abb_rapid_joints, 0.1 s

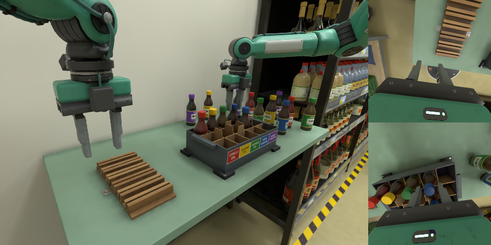R joints 45 38 -72 102 54 -85 59, 511 -171 147, 0 1 -100, 0 -100 -1, 44. L joints 72 72 -113 127 -121 63 -112, 367 341 182, 0 0 -100, 8 -100 0, 44. Torso joints 859. Base. Camera 7 407 353, 77 -53 -35, -56 -83 2
T_ROB_R: MoveAbsJ [45.4,38.2,-71.8,102.2,54.3,-85.4,59.4], vmax, fine, tool0;
T_ROB_R: g_MoveTo 44.0;
T_ROB_L: MoveAbsJ [72.3,71.7,-112.7,126.6,-120.5,63.0,-112.2], vmax, fine, tool0;
T_ROB_L: g_MoveTo 43.9;
Set_torso [858.5];
Set_base [0.0,0.0,0.0];

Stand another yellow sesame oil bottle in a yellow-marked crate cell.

T_ROB_R: MoveAbsJ [46.2,38.6,-71.1,103.7,55.3,-87.0,59.9], vmax, fine, tool0;
